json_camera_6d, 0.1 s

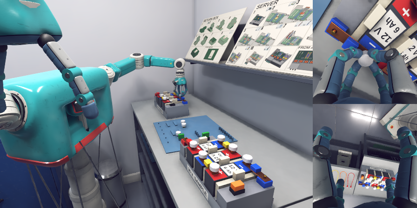R -145 4 221, 6 94 33, 27 -33 90, 126, tips 0 -73 123, 72 0 123, 0 72 123, -72 0 123. L 170 -64 1234, 7 94 33, -98 13 -17, 19, tips 0 16 123, 14 0 123, 0 -17 123, -19 0 123. Base. Camera 1341, -7 -94 -32
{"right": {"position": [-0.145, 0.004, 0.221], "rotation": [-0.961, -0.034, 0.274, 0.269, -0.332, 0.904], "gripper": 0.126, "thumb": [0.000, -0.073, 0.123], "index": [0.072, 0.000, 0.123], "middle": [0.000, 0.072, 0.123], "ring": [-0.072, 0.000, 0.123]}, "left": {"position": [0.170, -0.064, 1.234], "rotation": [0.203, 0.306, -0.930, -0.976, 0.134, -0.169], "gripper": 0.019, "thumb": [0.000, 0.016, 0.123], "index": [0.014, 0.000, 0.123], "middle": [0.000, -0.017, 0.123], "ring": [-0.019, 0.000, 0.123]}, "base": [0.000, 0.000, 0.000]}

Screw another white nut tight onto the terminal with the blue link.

{"right": {"position": [-0.145, 0.004, 0.220], "rotation": [-0.961, -0.033, 0.274, 0.269, -0.332, 0.904], "gripper": 0.126, "thumb": [0.000, -0.073, 0.123], "index": [0.072, 0.000, 0.123], "middle": [0.000, 0.072, 0.123], "ring": [-0.072, 0.000, 0.123]}, "left": {"position": [0.169, -0.064, 1.234], "rotation": [0.246, 0.300, -0.922, -0.967, 0.146, -0.210], "gripper": 0.020, "thumb": [0.000, 0.018, 0.123], "index": [0.016, 0.000, 0.123], "middle": [0.000, -0.018, 0.123], "ring": [-0.020, 0.000, 0.123]}, "base": [0.000, 0.000, 0.000]}
